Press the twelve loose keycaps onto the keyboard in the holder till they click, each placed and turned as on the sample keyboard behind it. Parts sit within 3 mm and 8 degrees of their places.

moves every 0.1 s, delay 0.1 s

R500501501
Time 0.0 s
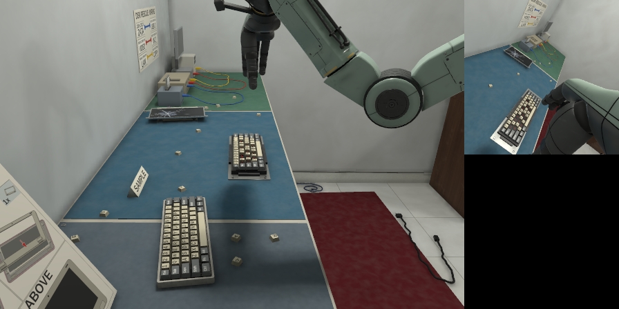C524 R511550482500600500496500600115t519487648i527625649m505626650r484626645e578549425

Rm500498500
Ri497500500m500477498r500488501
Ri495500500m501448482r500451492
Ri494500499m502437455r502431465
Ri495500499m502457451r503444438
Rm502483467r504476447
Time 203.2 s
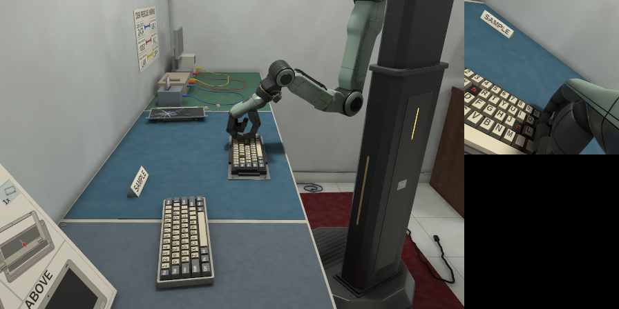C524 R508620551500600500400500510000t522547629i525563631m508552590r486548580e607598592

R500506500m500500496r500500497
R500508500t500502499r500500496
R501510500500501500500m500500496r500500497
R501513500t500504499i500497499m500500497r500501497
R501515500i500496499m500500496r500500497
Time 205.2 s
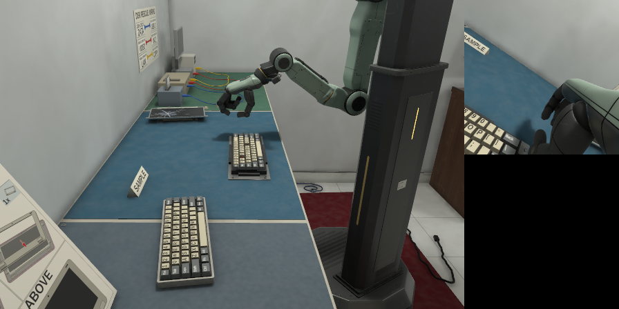C524 R498604577473596495404473501011t522535628i523578631m508552590r487548579e619598598

R488496551506496512500
R486498553507496506500
R486499554508496502500
R488500554508497500500
R491501554508497500500
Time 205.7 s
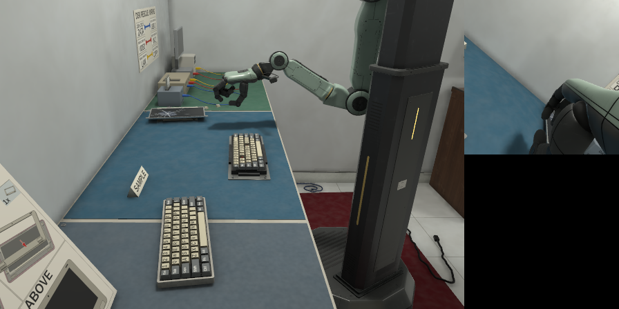C524 R490602606459591502409460488011t522535628i523578631m508552590r487548579e616598598

R492501554508496500500
R493502554508496499500
R494503554508496497500
R495504554508497495500
R496505554507497494500
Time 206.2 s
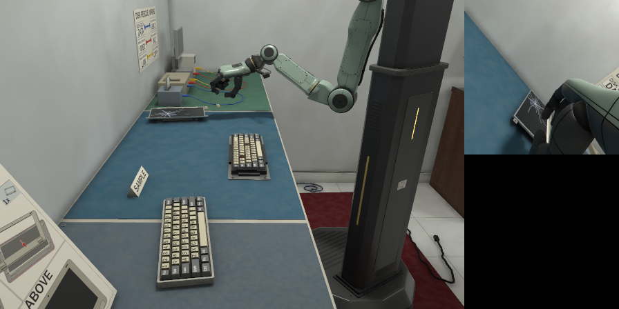C524 R486602637461591512410464475011t522535628i523578631m508552590r487548579e602597607

R498506555506496494500
R499508555505496494500
R500510550503496494500
R501512544502497496500
R501513532501498498500
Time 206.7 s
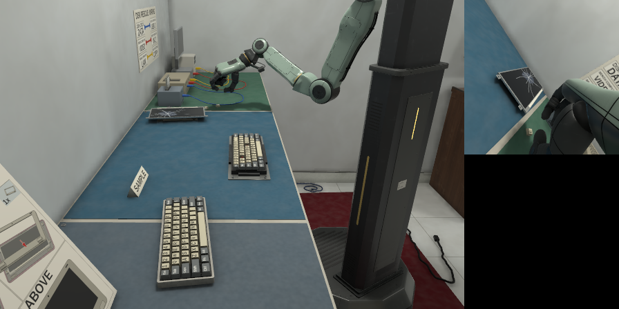C524 R485606664469594517409476465011t522535628i523578631m508552590r487548579e590593619

R502512517
R501508507501499499500
hold
hold
R500502500500501500500
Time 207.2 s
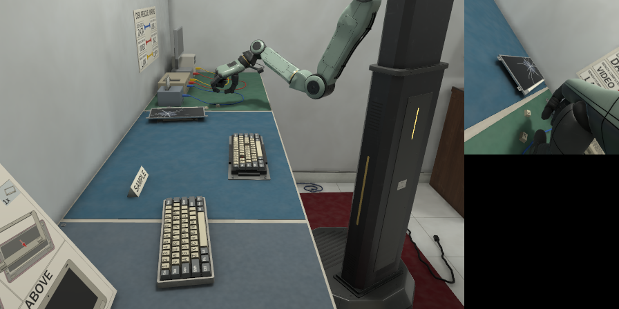C524 R485610673470594517410478462011t522535628i523578631m508552590r487548579e588590625

R500501500
R500501499
hold
hold
R495508503497500495500
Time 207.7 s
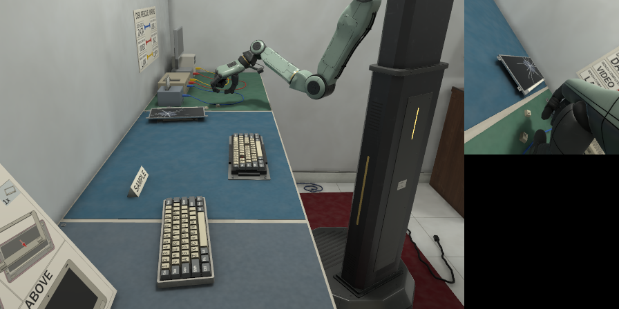C524 R485610673471594517410478463011t522535628i523578631m508552590r487548579e588591624

R490515506494500490500
R488517507492500487500
R489518506491500485500
R492519505492500486500
R494519503494500489500
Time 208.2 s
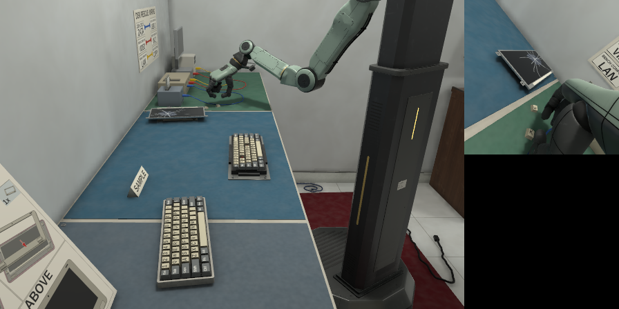C524 R481619675492600504407494465011t522535628i523578631m508552590r487548579e575582634

R498517502497500494500
R500515500
R500511499
R500506499
R500503500
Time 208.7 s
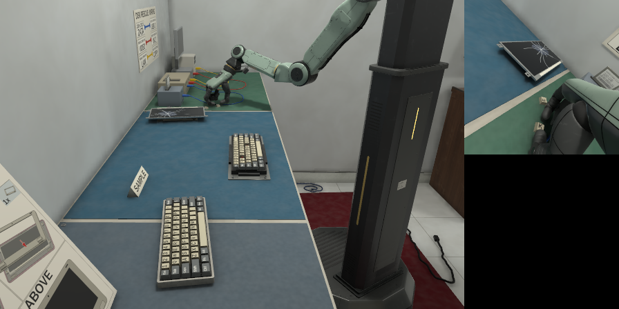C524 R480626676500600500406500465011t522535628i523578631m508552590r487548579e572580636

hold
hold
hold
R500501501t500503500i500496500
Rt500505500i501495500
Ri501495500
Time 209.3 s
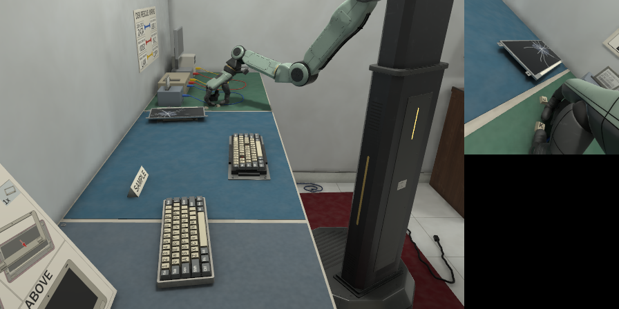C524 R480627676500600500406500465007t522538628i524575631m508552590r487548579e572580636

Ri501495500
Ri500495500
Rt500501500i500495500
Rt500499500i500498500
Rt500501499i500498498m500500499
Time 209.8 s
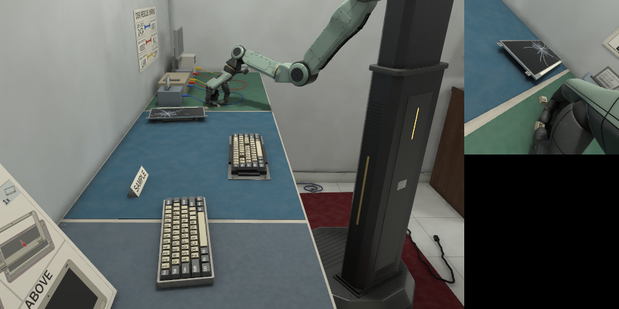C524 R480627676500600500406500465002t522539629i524569631m508552590r487548579e572580636

Rt501503498i501497497m500500496r500501497
Rt501505498i501496498r500500496
R500500500t501506498i501495498m500500496
R500496500m500500496r500500497
R500490500m500500496r500500497
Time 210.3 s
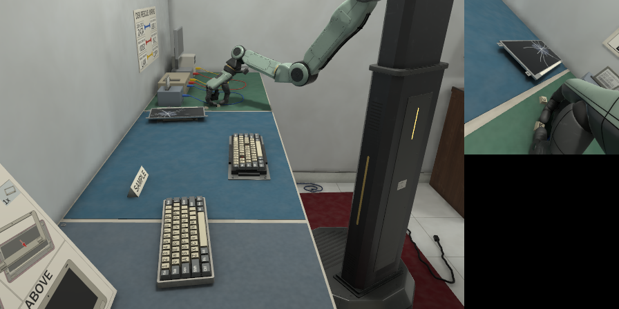C524 R480626676500600500406500465002t523540629i525569631m508553585r487548575e572580636

R500483499m500500496r500500497
R500484499m500500496r500501497
R500493500m500500496r500501497
hold
Rm500501497r500501497
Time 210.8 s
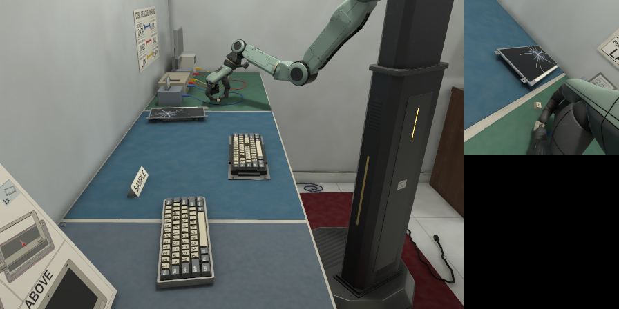C524 R480620676500600500406500465002t523540629i525569631m508553578r486549570e572580636

R500501500
R500495497
R500486494500501500500r500502499
R500480483500502502500
R500479469502503505500
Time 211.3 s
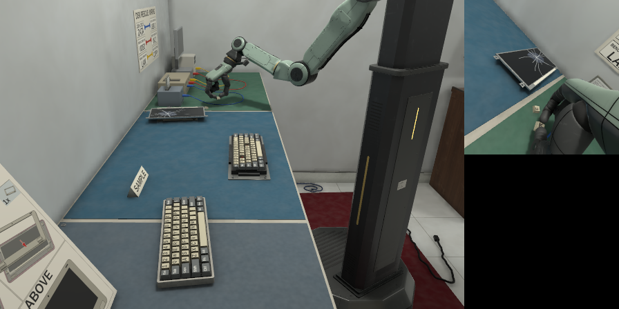C524 R480614672498600500406498466002t523540629i525569631m508554576r486552567e572581634

R501480459503503507500
R502484453504504511500
R503488450504504514500
R505492448503504516500
R506494446502504518500
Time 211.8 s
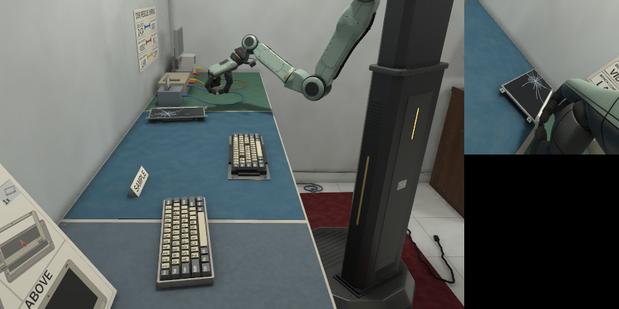C524 R481605647476597509406480473002t523540629i525569631m508554576r486552567e588593615

R508495444500504516500
R509496443497504513500
R509498443494503508500
R509499443493503503500
R510499444493504501500
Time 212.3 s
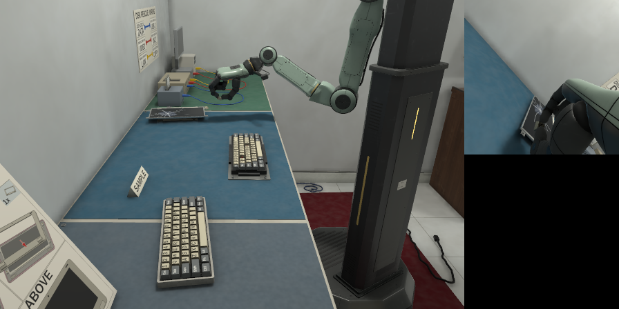C524 R485602616459591506410461482002t523540629i525569631m508554576r486552567e610598600

R512500444492503501500
R514501444492503500500
R515502445492503499500
R515504447492503497500
R515504448493503494500
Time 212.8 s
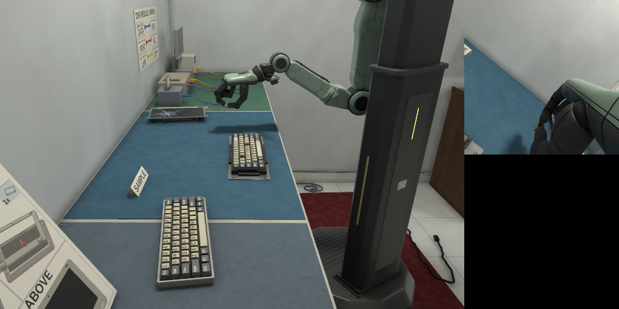C524 R493602585461592496408461495002t523540629i525569631m508554576r486552567e621598598

R515505449495504489500
R515506451497504485500
R516508451499504482500
R517511449502504480500
R518515451503504482500
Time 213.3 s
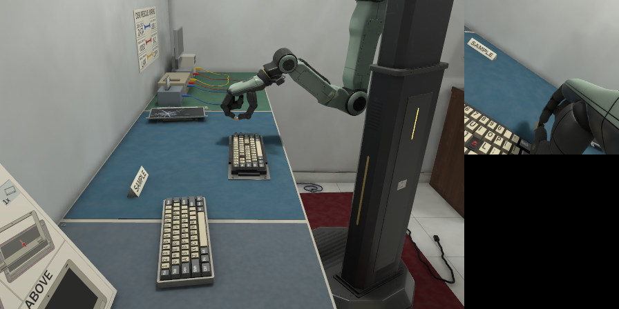C524 R504606557487599496401487504002t523540629i525569631m508554576r486552567e609598594

R518519457503504487500
R515520468502503492500
R509518482500502496500
R503514493
R501507498
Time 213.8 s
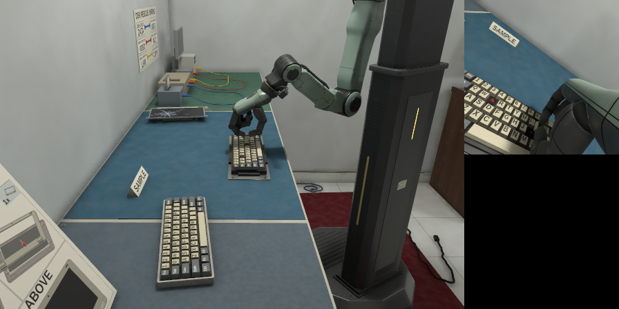C524 R511615542499600500400499510002t523540629i525569631m508554576r486552567e605597589

hold
R500501500
hold
R500504500t500505498i501496499
R499509501500501500500
R499511501t500504498m500500501r500500501
